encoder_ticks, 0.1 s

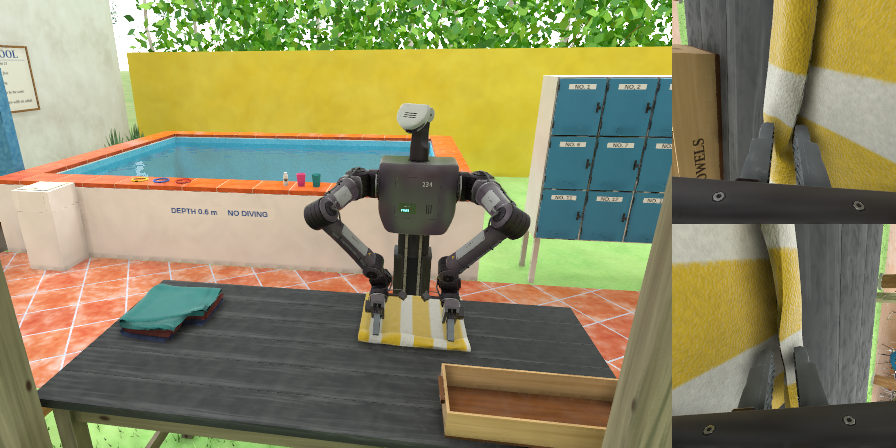R joints 86 20 -147 118 -19 -79 71, 415 -120 25, 80 0 -61, 61 0 80, 17. L joints 88 13 -147 117 -45 -77 101, 414 130 25, 79 0 -61, -61 -1 -79, 17. Torso joints 766. Base. Camera 1751 -38 898, -93 -15 -34, -16 99 -1
3029,2275,375,3393,1831,1144,2853,17,3044,2198,378,3382,1530,1168,3194,17,766,0,0,2048

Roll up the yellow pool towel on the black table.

3027,2281,380,3391,1827,1154,2849,26,3043,2200,381,3381,1527,1175,3191,26,765,0,0,2048
